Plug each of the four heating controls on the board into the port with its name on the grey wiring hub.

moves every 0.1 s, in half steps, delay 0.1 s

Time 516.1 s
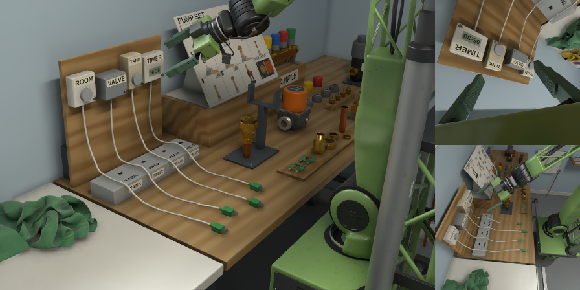C525 R471600604417553518509543410104e596495538

hold
B500497505
B500489517
B500477533
B499467549
B498459560
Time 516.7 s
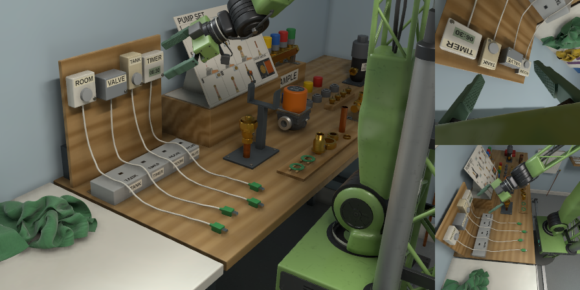C525 R470600599416554512515543411104e598495541

B496455567
B494454569
B492457566
B490463558
B491471546
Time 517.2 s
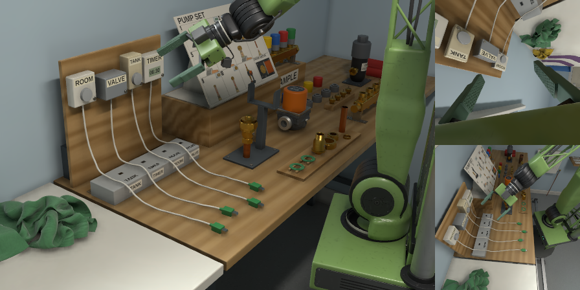C525 R472600582416554491536543418104e610495557

B494481532
B497491515
hold
hold
hold
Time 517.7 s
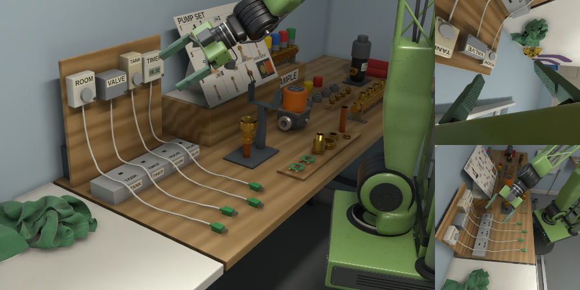C525 R475600576417553485543543421104e615495563

hold
hold
R512514497504494498500
R524532491506486495491
R540554486511476490500
R555574481516464488486
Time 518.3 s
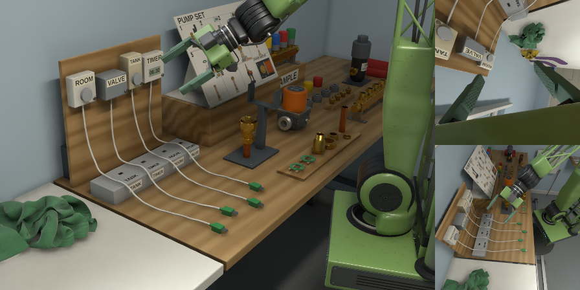C525 R477604575419555482547545424101e615495563

R568588475519452484500
R575596472520442482490
R578596473518436481500
R579592474514432478489
R575588476509432476500
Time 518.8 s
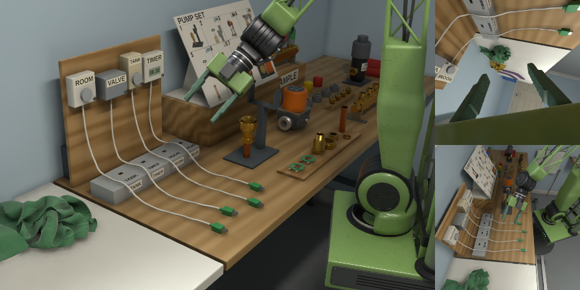C525 R495626568440570460580546461078e605495567

R573582477506430475489
R574578479501430473500
R573574481498432472490
R570572485495432471500
R567568487495432469490
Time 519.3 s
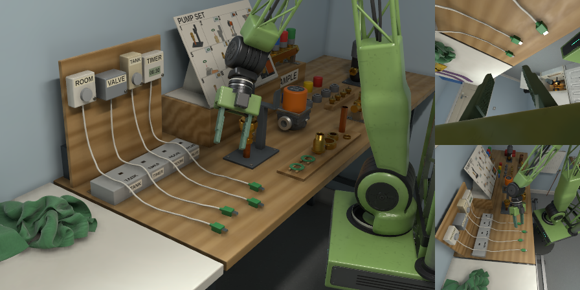C525 R515648563490579440594527520053e579500578

R558568491492438468500
R550566494491442467489
R541562498490448469500
R532560498490454469500
R522554499492464473500
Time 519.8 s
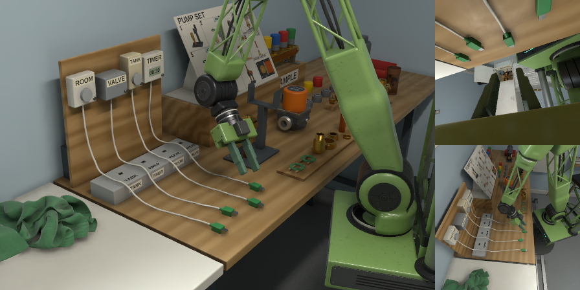C525 R530665560544570444574507567034e542513585

R511546499495480480500
R508528498497494488500
R502514499
R500504500
hold
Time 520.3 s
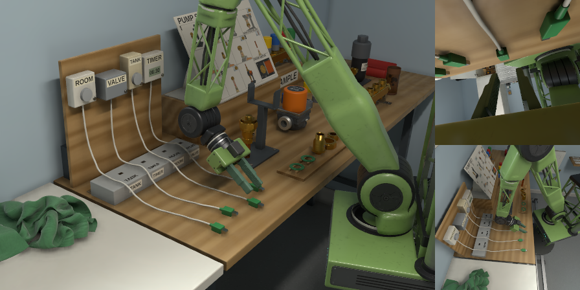C525 R533675560563558449563500578034e520526586

hold
hold
R501514497
R505530496
R505536496
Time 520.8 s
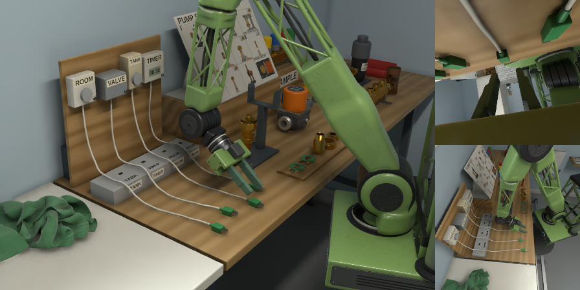C525 R534677560563559449563500578034e519526586

R504532498
R502528499
R502522499502500499466
R502512499
hold
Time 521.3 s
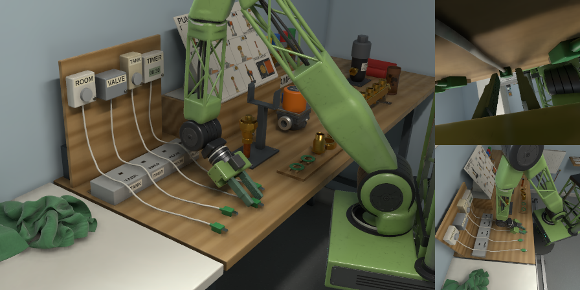C525 R535685559563559450563499578028e511533588

hold
hold
hold
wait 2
R498486501502500508500
R494470501503502516500
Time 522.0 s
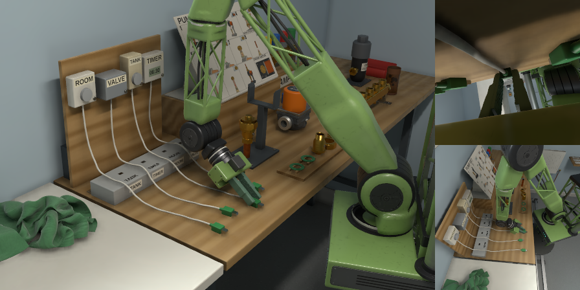C525 R535685559563559450563499578019e510533588

R488456503506504526500
R478454506506506532500
R468450506508508540500
R451450508509512547500
R433454512508514551500
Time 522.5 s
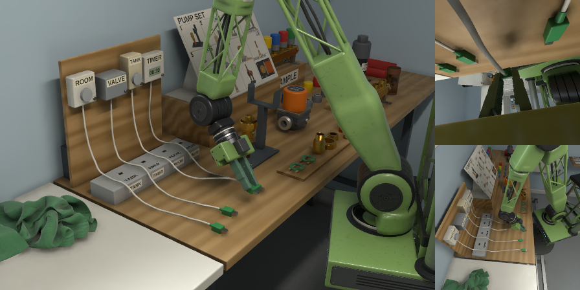C525 R530674560544575451565512576019e535516583

R414462518508514556500
R394470523512514558500
R379478525514514559500
R376484527519512555500
R380486532525510548500
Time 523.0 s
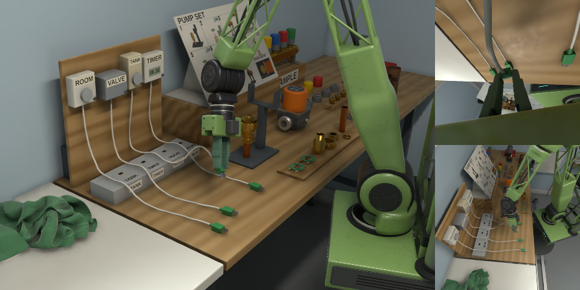C525 R505664565495590457561537570019e560505578

R383484533531508543500
R377484535537508536500
R372484538540508530500
R368482539542510524500
R371480540542510520500
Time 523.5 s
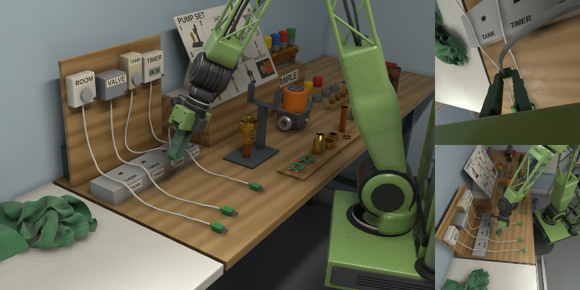C525 R473660574460590485552536577019e559505573

R370476539542512518500
R371478536539512517500
R382490526535512513500
R404508512533510509500
R463536491527506501500
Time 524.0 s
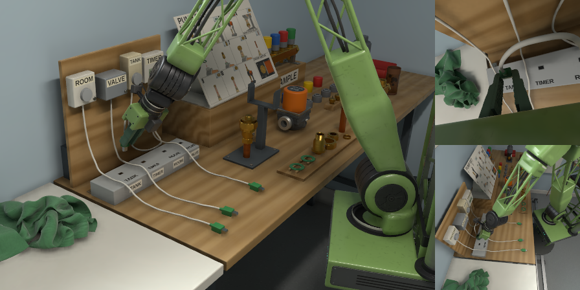C525 R440656584447582521556516581019e543511567

R519556475521502493500
R532554478513500490500
R516546488504500489500
R507526497
R504510498
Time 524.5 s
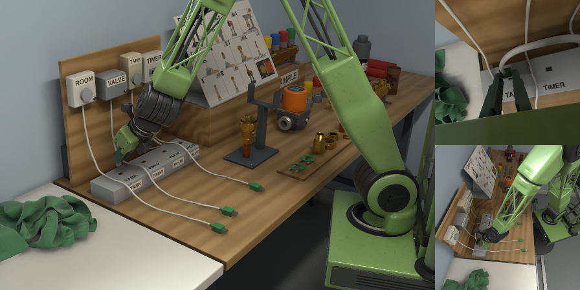C525 R439667581452580535559500581019e530518560

hold
R498502501
hold
hold
hold
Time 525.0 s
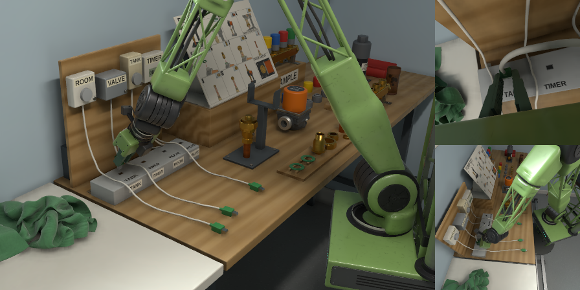C525 R439668581452581534559500581019e530518561

R502510499501498502500
R502518499
R502518499
R500512500
R500510500
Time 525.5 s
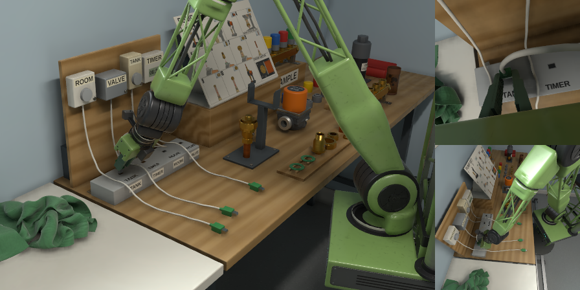C525 R440671581452580534558500582019e527520560

R500512500
R500514500
R498520501
R498522501
R498524501
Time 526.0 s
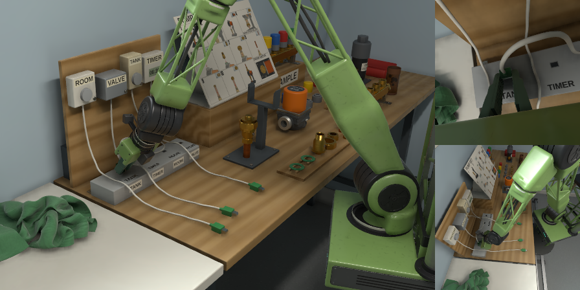C525 R440674581451580535558500582019e525521560

R498522501
hold
hold
R500510500
R500504500
R501500502
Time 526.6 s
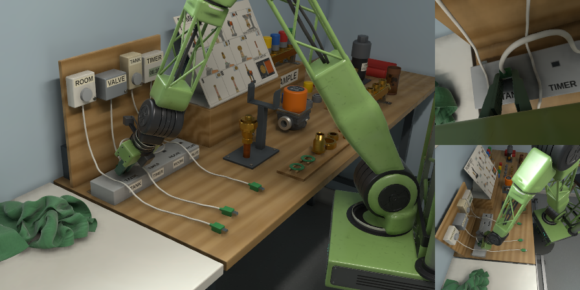C525 R440675581451580535558500582019e524522560

R501498502
hold
R500498500
hold
hold
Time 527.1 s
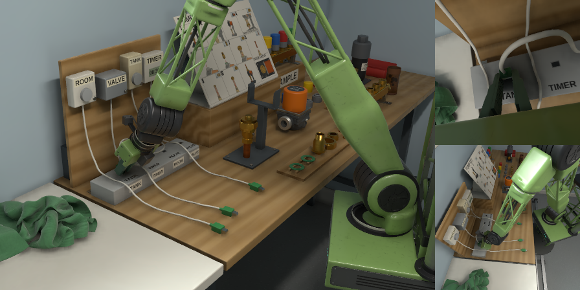C525 R440675581452581534558500582019e524522560

R500498500502500499515
hold
hold
hold
R504492498499500503500
R510478493
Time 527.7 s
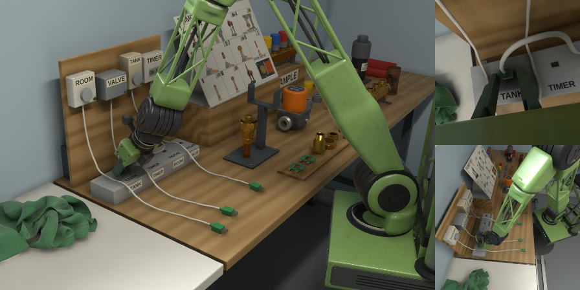C525 R440675581452580535558499582034e524521560

R521454484498498505500
R529432473493496508500
R545422459478492506500
R560426443461490501500
R573446430448488493500
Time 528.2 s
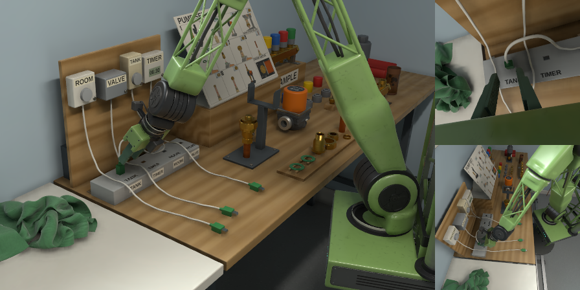C525 R446661575447580527555509583034e541512560

R583478424444486484500
R585508423444486475500
R587522426444488469500
R586526429447488463500
R582528435455488455500
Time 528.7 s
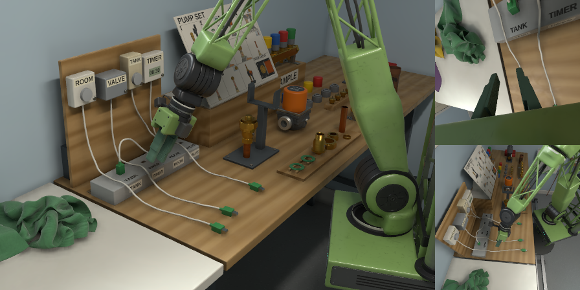C525 R468656555460589480551540576034e559505565

R582526440463486449500
R583522446470484446500
R583520450477484442500
R582520453485482439500
R577522457491480438500
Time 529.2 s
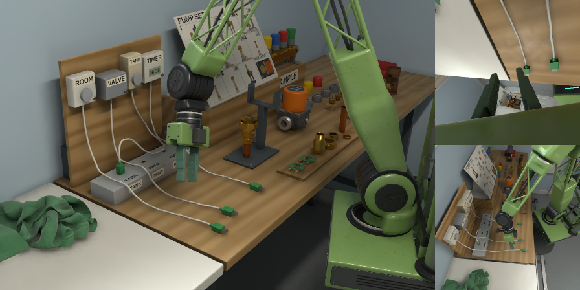C525 R490662540505586450561537570034e548509567

R573528462495480438500
R563534469496480440500
R547542478496484444500
R532544487498490457500
R518542492500494471500
